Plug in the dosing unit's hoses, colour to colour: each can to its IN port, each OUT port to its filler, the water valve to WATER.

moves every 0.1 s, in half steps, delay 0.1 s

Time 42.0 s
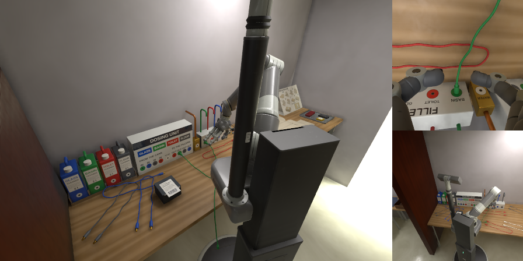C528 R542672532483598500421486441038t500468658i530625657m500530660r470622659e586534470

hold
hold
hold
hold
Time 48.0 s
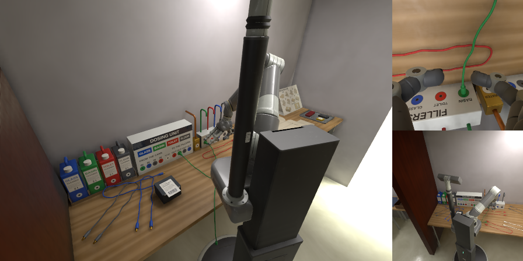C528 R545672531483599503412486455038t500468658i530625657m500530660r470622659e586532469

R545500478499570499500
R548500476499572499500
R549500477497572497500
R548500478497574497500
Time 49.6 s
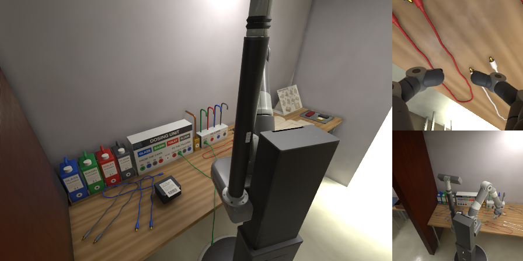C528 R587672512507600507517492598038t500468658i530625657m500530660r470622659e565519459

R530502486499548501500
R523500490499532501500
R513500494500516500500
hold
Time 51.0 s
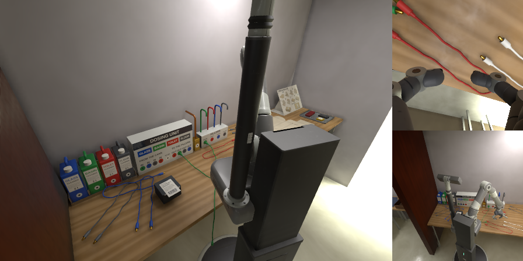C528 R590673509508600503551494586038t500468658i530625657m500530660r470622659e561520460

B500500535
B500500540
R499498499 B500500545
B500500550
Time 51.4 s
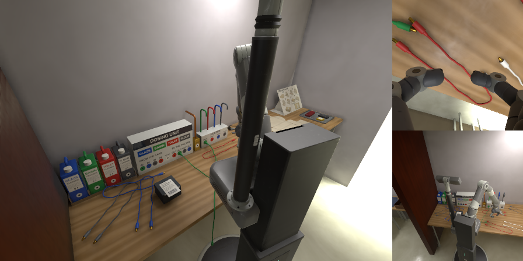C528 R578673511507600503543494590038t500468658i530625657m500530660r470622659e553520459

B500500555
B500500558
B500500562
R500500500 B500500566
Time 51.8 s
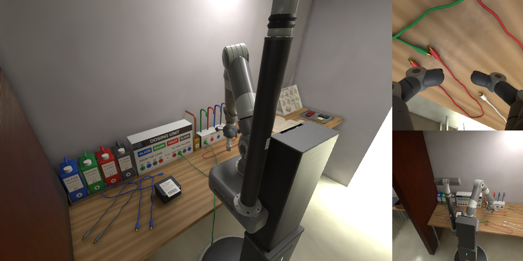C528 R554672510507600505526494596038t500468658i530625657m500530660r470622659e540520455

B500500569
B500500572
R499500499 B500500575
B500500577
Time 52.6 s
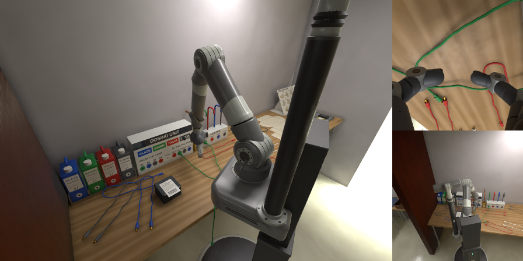C528 R499673491504600507480494598038t500468658i530625657m500530660r470622659e511520435

B500500583
B500500583
B500500584
B500500583
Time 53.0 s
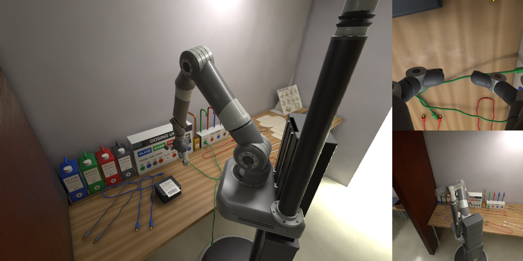C528 R474673470502600508456494590038t500468658i530625657m500530660r470622659e500520419

B500500582
B500500580
B500500578
B500500576
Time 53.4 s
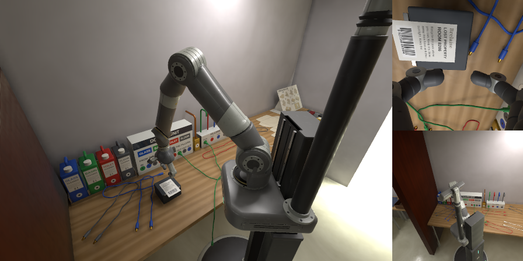C528 R457673447500600508437494577038t500468658i530625657m500530660r470622659e493520401

B500500574
B500500571
B500500567
B500500564
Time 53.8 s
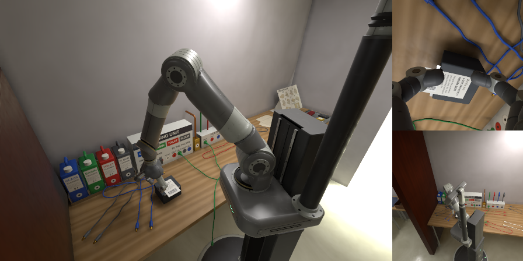C528 R444673416498600508419494558038t500468658i530625657m500530660r470622659e491520383

B500500560
B500500556
R500500503 B500500552
B500500548
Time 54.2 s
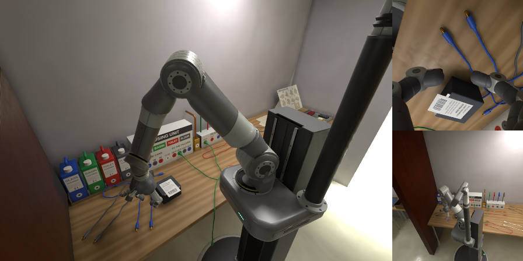C528 R440673392497600507409494542038t500468658i530625657m500530660r470622659e492520369

B500500543
B500500538
B500500532
B500500527
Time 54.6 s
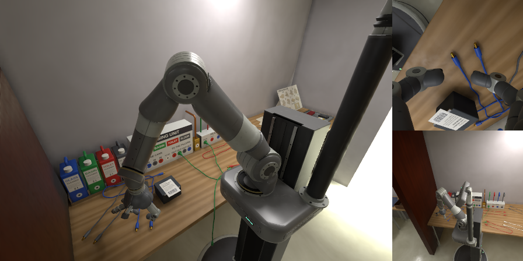C528 R440673377496600507405494530038t500468658i530625657m500530660r470622659e495520359

B500500522
B500500517
R500500503 B500500511
B500500506
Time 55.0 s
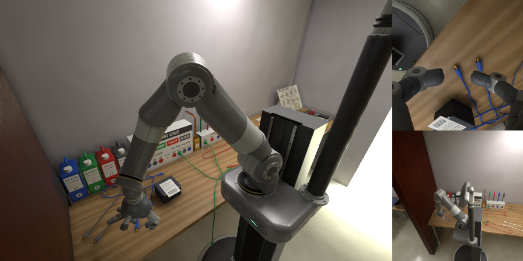C528 R441673366495600507403494522038t500468658i530625657m500530660r470622659e497520354

B497500502
B490500500
B481500499
B472500499
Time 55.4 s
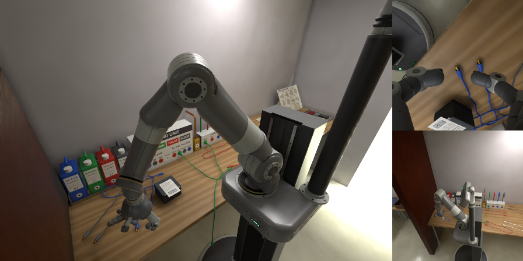C528 R442673366495600507402494521038t500468658i530625657m500530660r470622659e499520354

B463500500
B456500500
B449500500
B443500500
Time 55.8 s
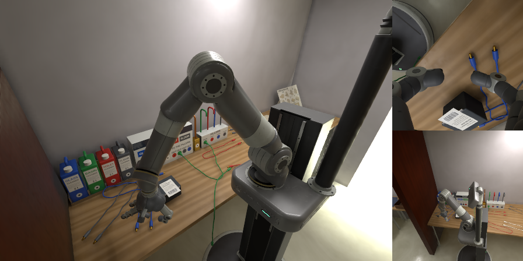C528 R455673375495600506402494521038t500468658i530625657m500530660r470622659e511520364

B439500500
B436500500
B433500500
B433500501
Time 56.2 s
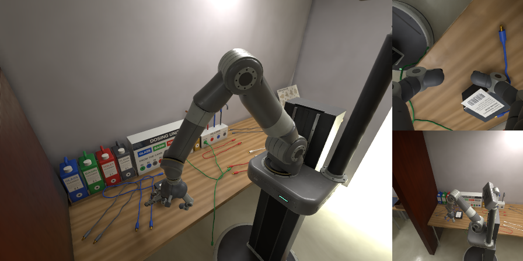C528 R474673389495600506402494521038t500468658i530625657m500530660r470622659e533520379

B434500501
B436500500
B440500500
B445500500
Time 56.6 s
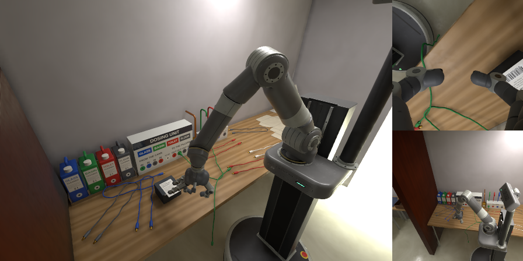C528 R501673408495600506402494521038t500468658i530625657m500530660r470622659e557520397

R499500499 B451500500
B458500500
B465500500
B474500500
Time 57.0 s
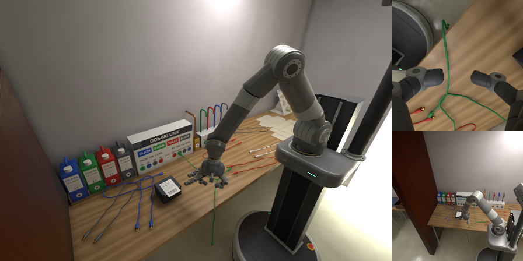C528 R519672421495600506402494521038t500468658i530625657m500530660r470622659e575520410

B483500500
B492500500
hold
hold
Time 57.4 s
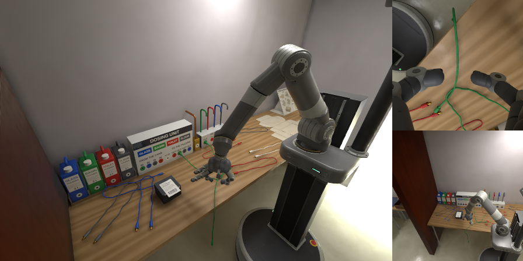C528 R526672426495600506402493521038t500468658i530625657m500530660r470622659e582520415

hold
hold
R499524501
R499550501
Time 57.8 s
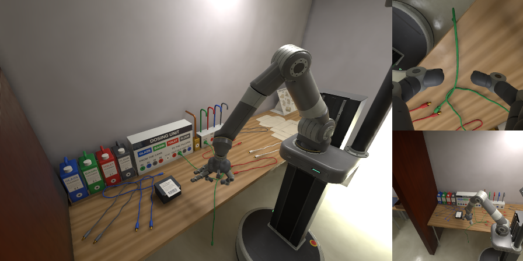C528 R526673426495600506402494521038t500468658i530625657m500530660r470622659e582520415

R497568503500498500500
R496574504
R499566501
R500550503
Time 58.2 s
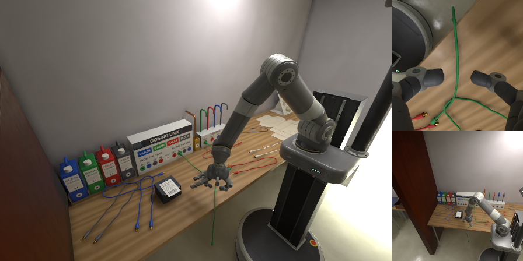C528 R525686427495600506402494520038t500468658i530625657m500530660r470622659e572529415

R499526501
hold
hold
hold
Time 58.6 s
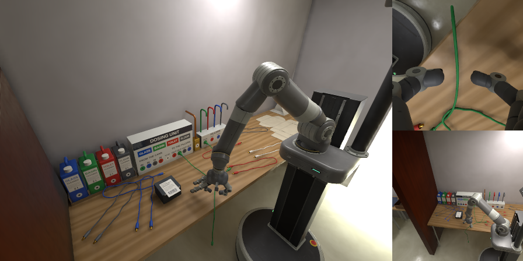C528 R525693427495600506402494520038t500468658i530625657m500530660r470622659e567534415

R500518500500494500500t500504500m500496500r500502498
R497538500500490500500t500505500m500495500
R496544501500492500500m500495500
R496540501500494500500t500503500m500495500r500503497
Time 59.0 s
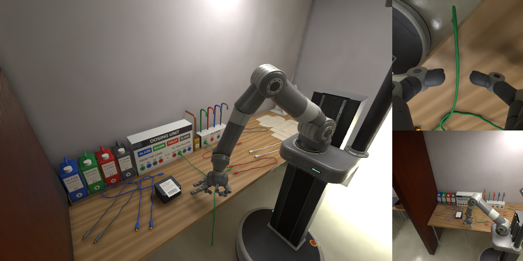C528 R525698427495600506402494516033t500471658i530625657m500527660r470622660e565537416

R499536501t500503500m500495500
R499530501m500495500
R500516500t500503500m500495500
Rt500504500m500495500
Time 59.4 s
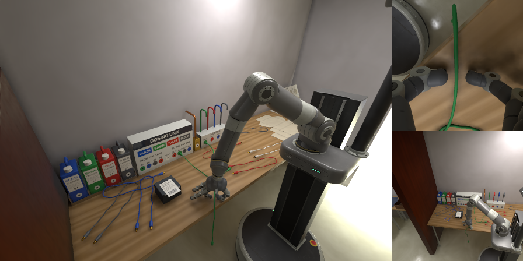C528 R524705427495600506401494514025t500474658i530625657m500522660r470621660e560543417

R500500500m500495500
Rt500504500m500495500
Rt500504500m500495500
Rt500504500m500495500
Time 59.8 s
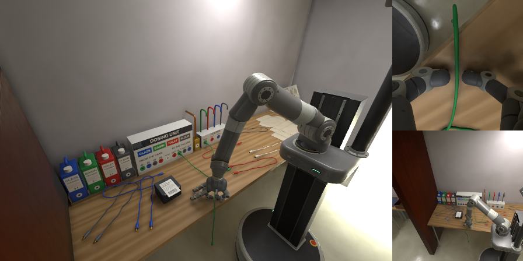C528 R524706427495600506401494514015t500477658i530625657m500516660r470621660e560544417

Rt500504500m500495500
Rt500504500m500495500
Rt500504500m500495500
Rt500504500m500495500
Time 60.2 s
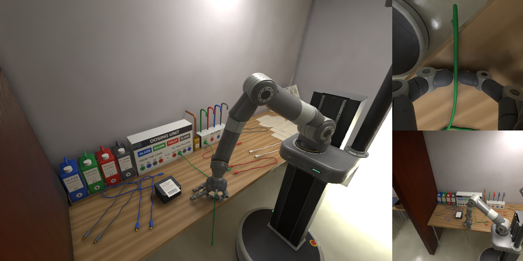C528 R524706427495600506401494514005t500482658i530625657m500510660r470621660e560544417

Rt500505500m500494500
Rt500505500m500494499
Rt500504498i500499501m500494496r500503497
Rt500509495i500496503m500486491r500500499
R500500500t500514491i500493506m500478484r500497503
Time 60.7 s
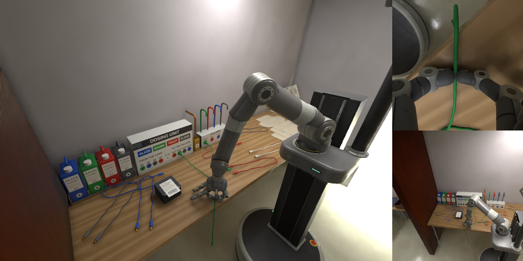C528 R524706427495600506401494514001t500484659i530625657m500508662r470621660e560543417

R500484500t500518488i500492506m500472479r500494504
R497464500500498500500i500492506r500494504
R493448498t500517489i500492506r500493505
R489438497500498500500i500492505r500492505
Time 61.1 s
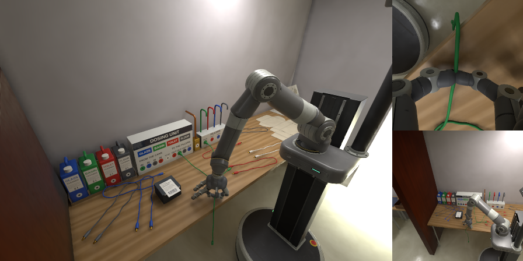C528 R524701427495600506401494513000t500486657i530615664m500504659r470613666e562540417

R483434493500496500500i500492505r500492505
R479436492500494500500i500492505m500473479r500492505
R480446496i500492505r500492504
R486462496501498499500i500492505
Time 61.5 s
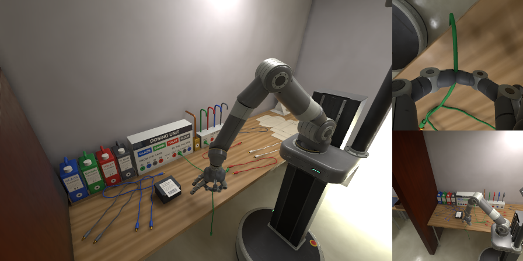C528 R520686426494600506401493510000t500486658i530606670m500505660r470604672e570531416

R492480497i500492504
Rr500495502
R500500500i500496502
Ri500497501r500496502
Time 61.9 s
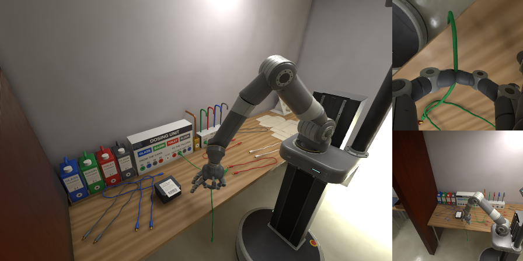C528 R518683425494600506401494509000t500486658i530597675m500505660r470597675e572528415

hold
hold
hold
hold
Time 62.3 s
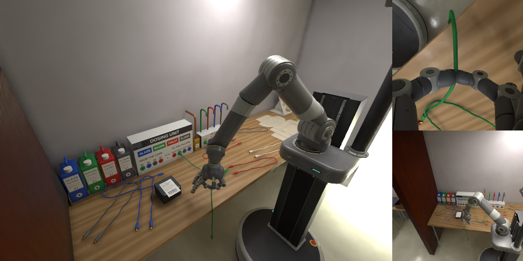C528 R518683425494600506401494509000t500486658i530595676m500505660r470595676e572528415

hold
R499496499500498500500
R492478497500496500500
R483454493500494500500
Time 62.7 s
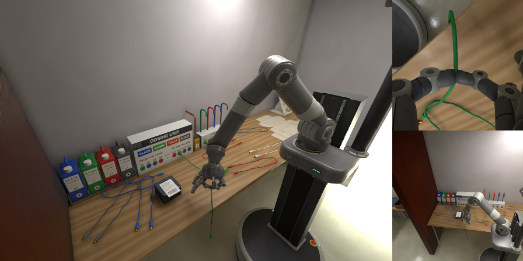C528 R518682425494600506401494509000t500486658i530595676m500505660r470595676e572528415

R475430490500492500500
R468412491499490499500
R465402494499490499500
R467400500500488500500
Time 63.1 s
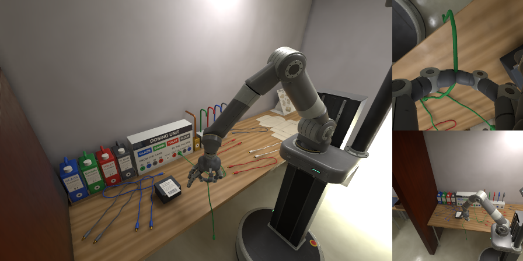C528 R513668423494600505400494503000t500486658i530595676m500505660r470594676e579522416

R471398504500486500500
R475398511500488500500
R476398519501488499500
R478400523501486499500
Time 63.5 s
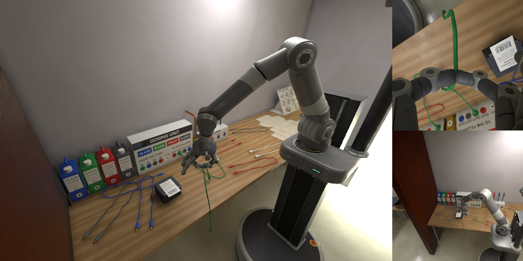C528 R506642425493600504401493492000t500486658i530595676m500505661r470594676e589514420

R479404522500486500500
R481410520500488500500
R485428516501490499500
R488450511500492497500
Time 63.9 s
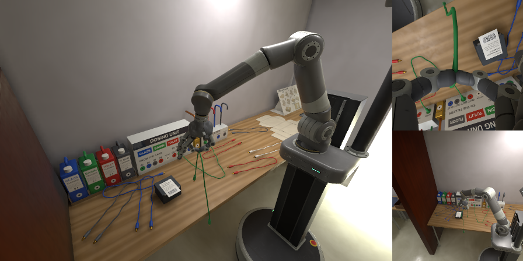C528 R501621430492600504402493482000t500486658i530595676m500505661r470594676e595509425

R494476505
R499494501500500500500
R500500500
hold
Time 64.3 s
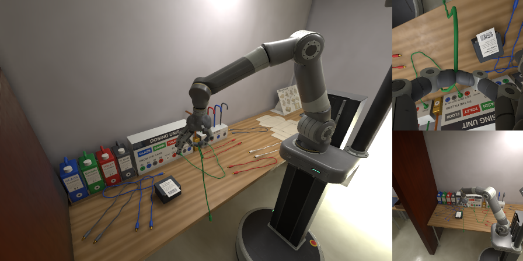C528 R500617431493600504402494479000t500486658i530595676m500505661r470594676e596509426

hold
hold
hold
hold
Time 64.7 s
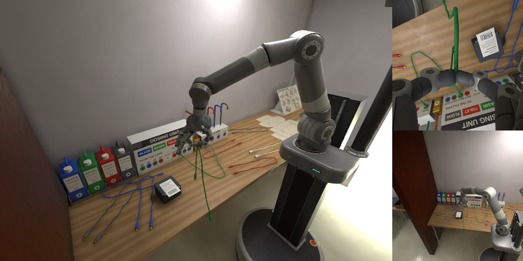C528 R500617430493600504402494479000t500486658i530595676m500505661r470594676e596509426

hold
hold
hold
hold
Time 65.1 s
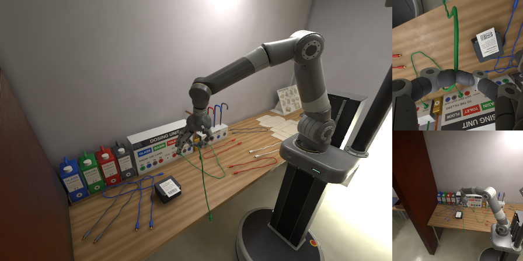C528 R500617430493600504402494479000t500486658i530595676m500505661r470594676e596509426

hold
hold
hold
hold
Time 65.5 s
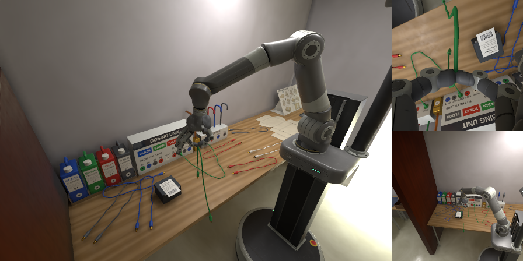C528 R500617430493600504402494479000t500486658i530595676m500505661r470594676e596509426

hold
hold
hold
hold
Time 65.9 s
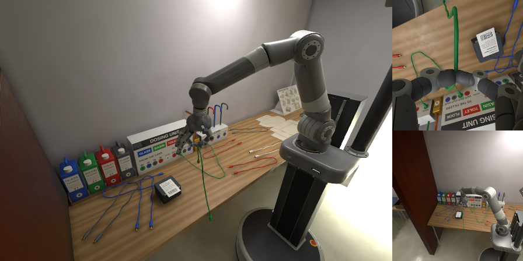C528 R500617430493600504402494479000t500486658i530595676m500505661r470594676e596509426

hold
hold
hold
hold
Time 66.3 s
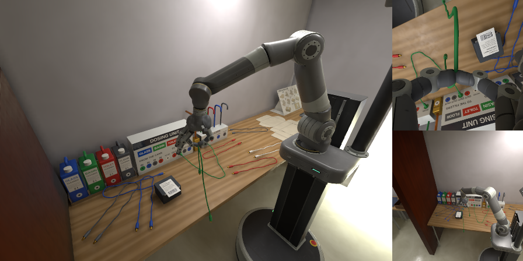C528 R500617430493600504402494479000t500486658i530595676m500505661r470594676e596509426

hold
hold
hold
hold
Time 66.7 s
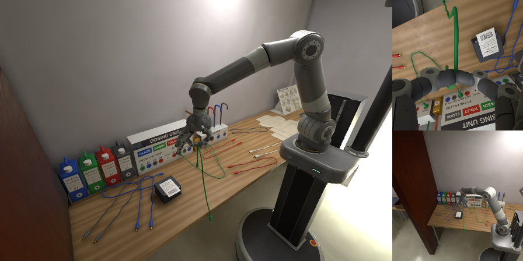C528 R500617430493600504402494479000t500486658i530595676m500505661r470594676e596509426

hold
hold
hold
hold
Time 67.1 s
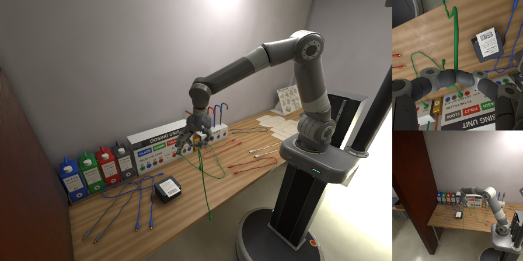C528 R500617430493600504402494479000t500486658i530595676m500505661r470594676e596509426

hold
hold
hold
hold
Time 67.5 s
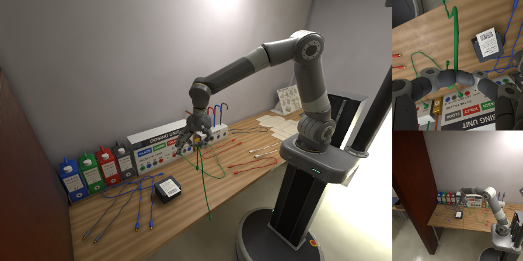C528 R500617430493600504402494479000t500486658i530595676m500505661r470594676e596509426

hold
hold
hold
hold
